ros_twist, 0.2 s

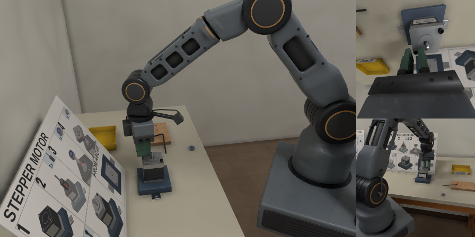R 514 157 103, 0 0 -100, -63 77 0, 14. Base. Camera 138 733 560, 37 -80 -47, -91 -42 -1

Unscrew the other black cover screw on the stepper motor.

twist: {linear: {x: -0.003, y: -0.002, z: -0.012}, angular: {x: 0.01, y: 0.01, z: -0.50}}
gripper: {position: 0.000}
cmd_vel: {linear: {x: 0.000, y: 0.000}, angular: {z: 0.00}}
